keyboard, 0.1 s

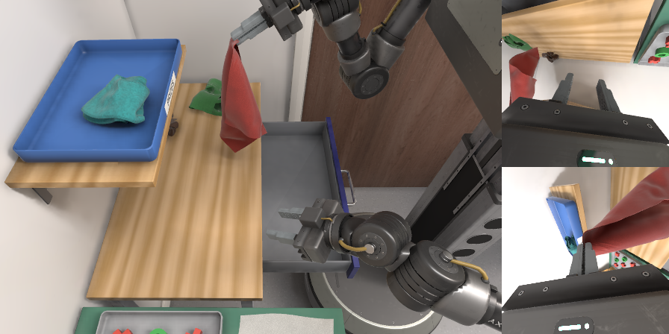R -35 370 629, -85 50 -19, 50 87 4, 2. L 43 601 320, -74 53 42, -49 0 -87, 44. Base. Camera 1557, -2 79 61, 100 2 0

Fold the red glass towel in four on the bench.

R> x2
